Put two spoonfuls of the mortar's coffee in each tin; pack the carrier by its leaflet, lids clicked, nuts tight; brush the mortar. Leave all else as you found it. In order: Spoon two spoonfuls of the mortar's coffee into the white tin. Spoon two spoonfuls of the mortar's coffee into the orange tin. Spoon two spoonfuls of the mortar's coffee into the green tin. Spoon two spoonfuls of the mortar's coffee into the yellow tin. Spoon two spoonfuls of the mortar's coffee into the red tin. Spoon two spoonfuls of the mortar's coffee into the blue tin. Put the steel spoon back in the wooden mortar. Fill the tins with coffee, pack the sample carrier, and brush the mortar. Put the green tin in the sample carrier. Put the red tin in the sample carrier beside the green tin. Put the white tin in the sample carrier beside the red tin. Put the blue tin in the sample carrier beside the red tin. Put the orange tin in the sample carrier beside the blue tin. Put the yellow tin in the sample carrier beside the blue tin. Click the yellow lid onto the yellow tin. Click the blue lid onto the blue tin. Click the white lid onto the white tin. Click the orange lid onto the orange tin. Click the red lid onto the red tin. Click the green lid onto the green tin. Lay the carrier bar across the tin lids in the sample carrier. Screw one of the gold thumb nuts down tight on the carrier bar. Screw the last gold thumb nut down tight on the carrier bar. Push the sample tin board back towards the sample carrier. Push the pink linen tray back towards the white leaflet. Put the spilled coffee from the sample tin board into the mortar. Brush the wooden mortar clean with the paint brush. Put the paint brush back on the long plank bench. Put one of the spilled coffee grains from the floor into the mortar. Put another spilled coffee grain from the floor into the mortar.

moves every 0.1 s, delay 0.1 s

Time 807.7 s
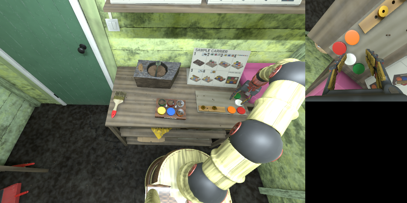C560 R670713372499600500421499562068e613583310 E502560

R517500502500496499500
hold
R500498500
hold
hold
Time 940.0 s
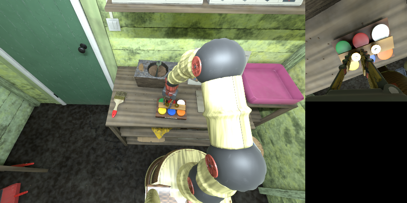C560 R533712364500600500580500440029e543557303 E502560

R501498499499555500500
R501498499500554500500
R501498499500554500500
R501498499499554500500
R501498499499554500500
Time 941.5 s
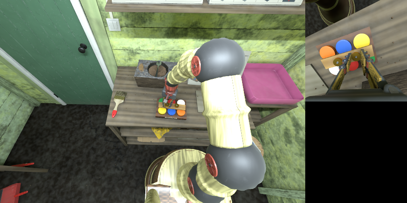C560 R533712364500600499417500556029e542557304 E502560

R502498501500554500500
R502498501500554500500
R502498501500554500500
R502498501500554500500
R502498500500554500500
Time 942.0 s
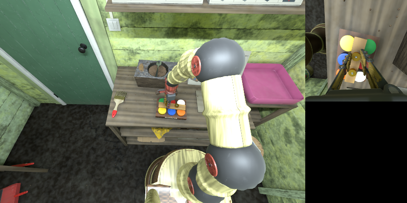C560 R533712364499600500505500600029e543557304 E502560

R502497500500554500500
R502497500499554500500
R503497500499554500500
R502497500500551500500
R502497499500532500500
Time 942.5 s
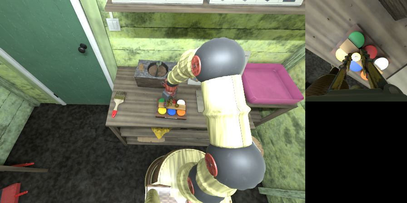C560 R533712364500600500587500549029e543557303 E502560

hold
R502497499
R502497499500500500500
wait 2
R502497499500499500510
R502497499500499500508
hold
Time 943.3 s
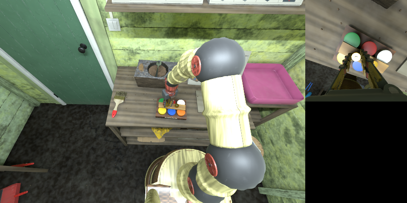C560 R533712364500600500591500541029e543557303 E502560

R502497499500500500500
hold
hold
R500499499500496500500
R501499499500477500500
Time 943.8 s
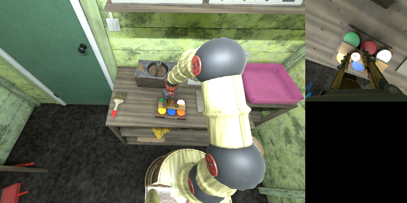C560 R533712364500600500591500541038e542557303 E502560

R501499499500456500500
R501498499500447500500
R501498499500446500500
R501498499501446501500
R501499498500446501500
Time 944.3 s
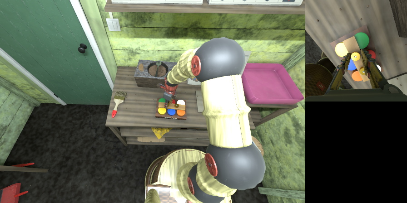C560 R533712364500600500529500596038e542557303 E502560

R501498498500446500500
R501498499501446500500
R501498499501446500500
R501499499500446500500
R501499499500446500500
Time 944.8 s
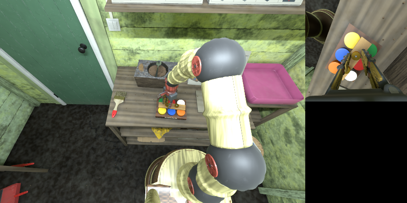C560 R533712364500600500433500575038e542557303 E502560

R501498499500446500500
R501498499500446500500
R501498499501446500500
R501499499501446500500
R501498499500446500500
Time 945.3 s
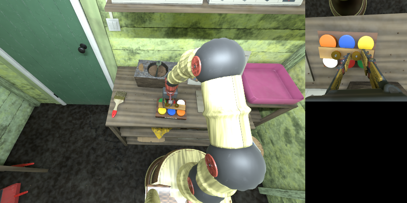C560 R533712364500600500400500492038e542557303 E502560

R501498499500446500500
R501498500500446500500
R501499499500446500500
R501499499501446500500
R501498499501446501500
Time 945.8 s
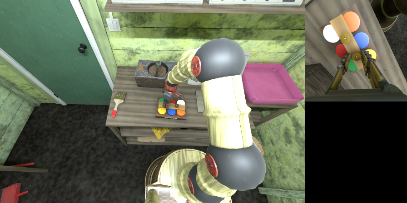C560 R533712364500600500465500406038e542557303 E502560

R501498499500446500500
R501498500500446500500
R500499500501446500500
R501498499501446500500
R501498498500446500500
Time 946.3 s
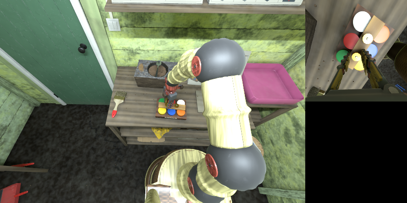C560 R533712364500600500562500422038e542557303 E502560

R501498499500446500500
R500499500500450501500
R500499499500469501500
R501498499501489500500
hold
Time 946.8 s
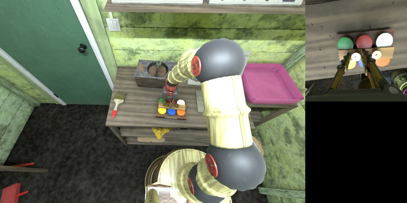C560 R533712364500600500599500489038e542557303 E502560

R501498499500500500500
hold
R501499499500500500482
hold
hold
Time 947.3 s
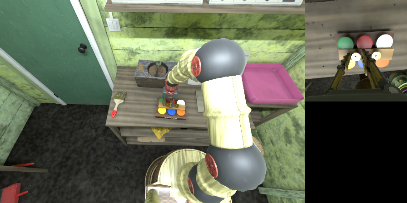C560 R533712364500600500599500490038e542557303 E502560

hold
hold
hold
hold
hold
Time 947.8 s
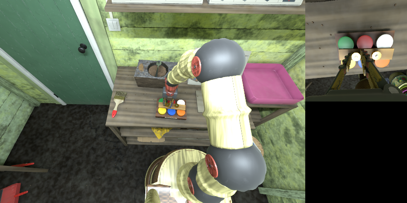C560 R533712364500600500599500490030e543557303 E502560

hold
hold
R502498499500504500500
R502498499500523500500
R502498499500543500500
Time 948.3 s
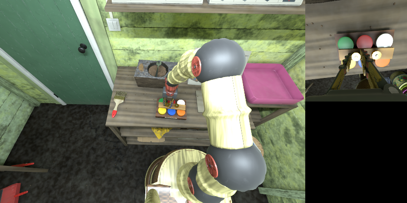C560 R533712364500600500597500475029e543557303 E502560

R502498499500553500500
R501498499500555500500
R501498499499555500500
R501498499499554500500
R501498499500554500500
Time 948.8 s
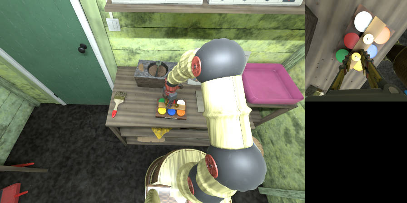C560 R533712364500600500530500405029e542557303 E502560

R501498499500554500500
R501498500499554500500
R501498500499554500500
R501498500500554501500
R501498500500555501500
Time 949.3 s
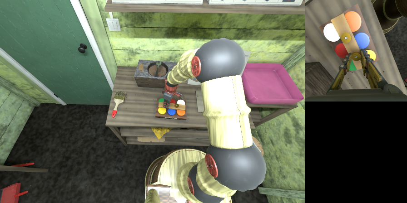C560 R533712364500600500434500425029e543557303 E502560

R501498500500555501500
R501498500500554501500
R501498501500554501500
R501498501500554501500
R501498501500554501500
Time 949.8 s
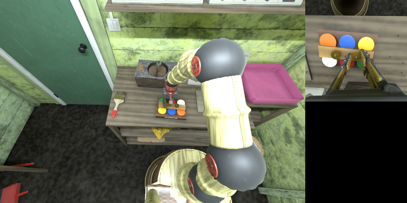C560 R533712364500600500402500518029e543557304 E502560

R501498501500554500500
R501498501500554500500
R501498501500554500500
R502497501500554500500
R502497501500554500500
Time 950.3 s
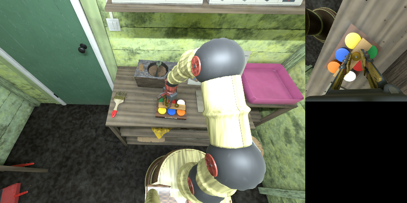C560 R533712364500600500455500589029e542557304 E502560

R502497501500554500500
R502497501500554500500
R502497500499555500500
R502497500499555500500
R502497500499554500500
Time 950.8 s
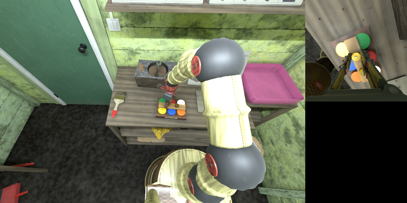C560 R533712364500600500562500579029e543557303 E502560

R502497500500550500500
R502497500500531500500
R502497500500511500500
hold
hold
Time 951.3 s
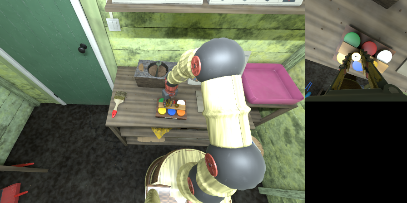C560 R533712364500600500591500541029e543557304 E502560

R502497500500500500510
R502497500500500500508
hold
R502497500500499500500
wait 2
R500499498500496500500
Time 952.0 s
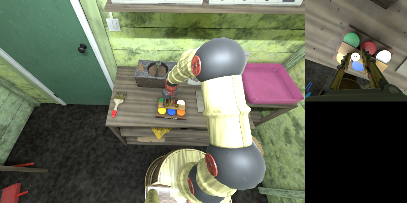C560 R533712364500600500591500541038e542557303 E502560

R500499498500477500500
R501498498500457500500
R501498499500448500500
R501498499500446501500
R501499499500446501500
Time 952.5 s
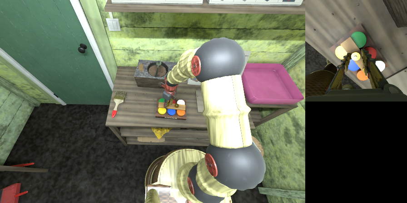C560 R533712364500600500548500588038e542557304 E502560

R501499499501446500500
R501498499501446500500
R501498498500447500500
R501498499500447500500
R501499499500446500500
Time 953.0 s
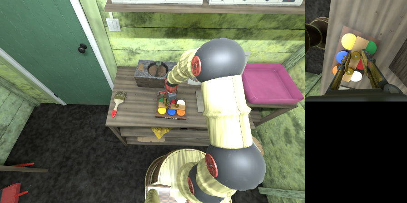C560 R533712364500600500451500587038e542557303 E502560

R501498499500446500500
R501498499500446501500
R501498499501446501500
R501499499501446500500
R501499499500447500500
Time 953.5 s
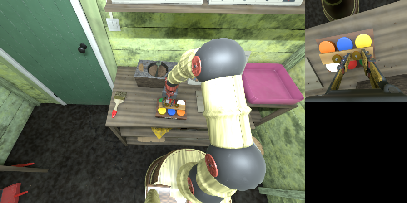C560 R533712364499600500401499513038e543557303 E502560

R501498499500447500500
R501498500501446500500
R501498499501446500500
R501498499500446500500
R501498499500446500500
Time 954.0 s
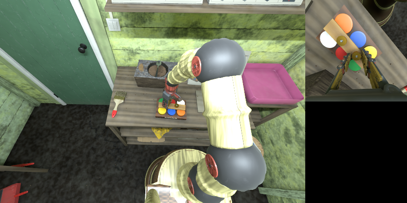C560 R533712364500600500437500422038e542557303 E502560

R501499500501446500500
R501499499501446500500
R501498499500447500500
R501498499500447500500
R501499499501446500500
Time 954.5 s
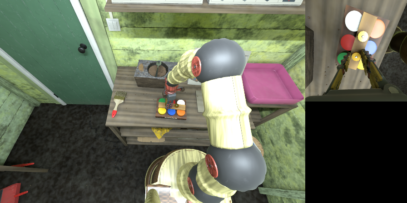C560 R533712364500600500533500406038e542557303 E502560

R501499499501446501500
R500498499500446500500
R501498499500450500500
R501498499500469500500
hold
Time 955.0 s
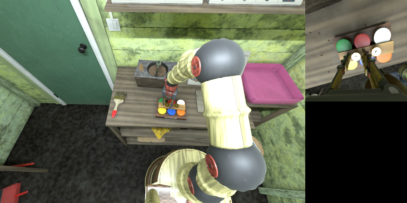C560 R533712364500600500599500483038e542557303 E502560

hold
hold
R500499499500500500482
hold
Re499495511
hold
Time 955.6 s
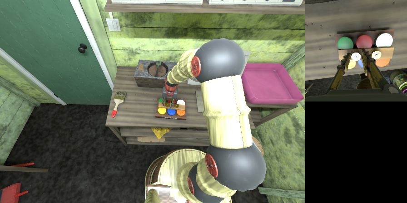C560 R533712364500600500599500487038e542557304 E502560

Re500497508
Re500498507
hold
hold
hold
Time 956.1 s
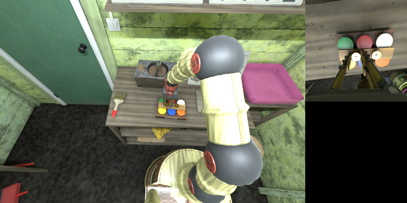C560 R533712364500600500599500487030e542556304 E502560

hold
R502498499500512500500
R502498499500535500500
R501498498500550500500
R501498498500554500500
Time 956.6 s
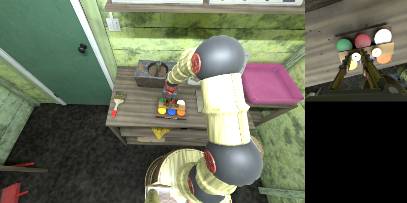C560 R533712364500600500589500454029e542556304 E502560

R501498499500555500500
R501498499500555500500
R500498499500555500500
R500498499500555500500
R500498499500555500500
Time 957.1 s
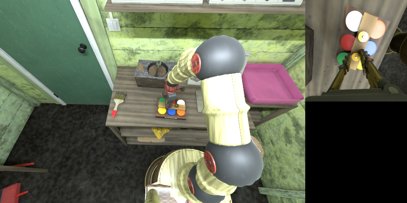C560 R533712364500600500505500400029e542556304 E502560

R500498500500555501500
R500498500500555501500
R500498500500555501500
R500498501500555501500
R500498501500555501500
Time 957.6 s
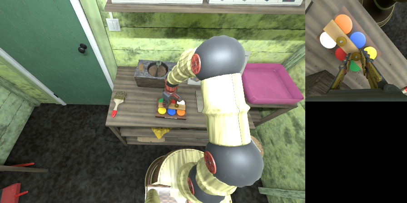C560 R533712363500600500416500445029e542556304 E502560

R500498501500555501500
R501498502500555501500
R501498502500555501500
R501498502500555500500
R501498502500555500500
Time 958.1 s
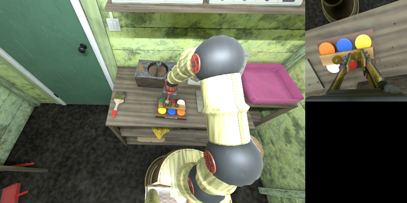C560 R533712364500600499411500545029e542556305 E502560

R502497502500555500500
R502497501500555500500
R502497501500555499500
R502497501500555499500
R503497501500556499500
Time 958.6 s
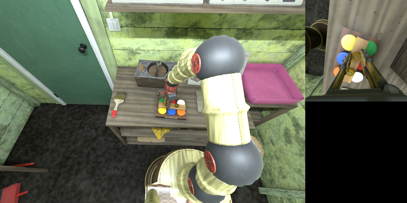C560 R533712364499600500493500600029e543556305 E502560

R503497501500556500500
R501497501500556500500
R501497501500544500500
R502498500500522500500
hold
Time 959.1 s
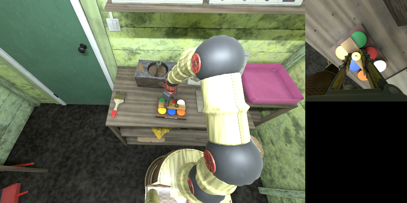C560 R533712364499600500573501568030e542556305 E502560

R501498501500502500500
hold
hold
R501498501501515500500
R501498501501527500500
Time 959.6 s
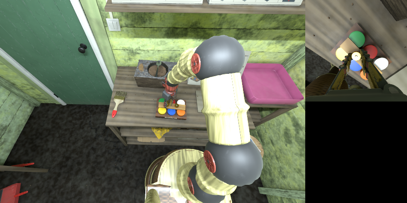C560 R533712364500600499575501566029e542556305 E502560

R502498501500520500500
R502498500500508500500
hold
hold
R502498499500501500504
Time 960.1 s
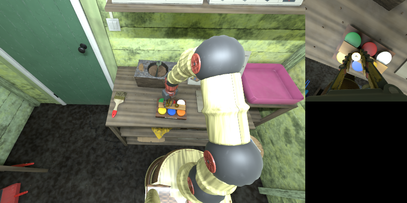C560 R533712364500600500589501545029e542556305 E502560

hold
R502496499
R502489499
R505481500
R517476506
R531476514
R547485521501499499504
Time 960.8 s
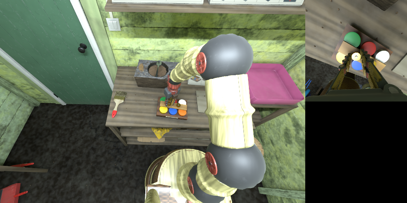C560 R540707365499600499590502543030e547554302 E502560

R558493526
R562499527
R560496526
R558500524
R558507524
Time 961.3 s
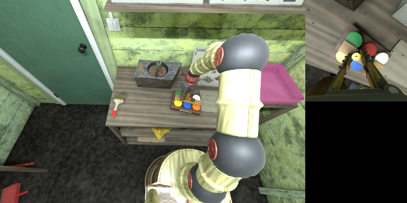C560 R570709378499600499590501544030e561559310 E502560

R558514523
R557517523
R550522520
R543531515
R528538508
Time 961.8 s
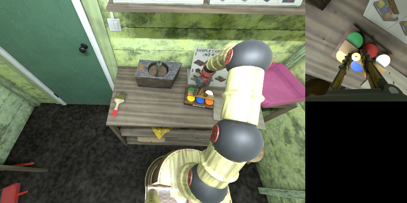C560 R596712393500600500590501543031e577570324 E502560

R503497503500500500504 B500500500
R500497502500500500500
R501498502499500501504
hold
hold
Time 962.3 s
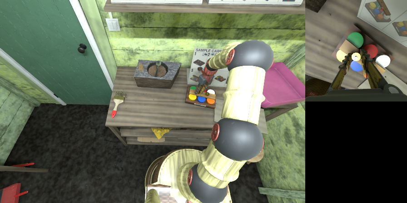C560 R595712391498600498590502543030e574569319 E502560

hold
hold
hold
R498499496500499500490
R497499493
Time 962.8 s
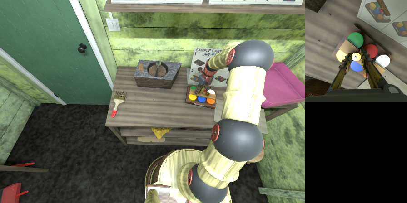C560 R595712391499600499590501543030e574569318 E502560

R495499488
R491499478
R488499469
R487499465498500500500
R487499466
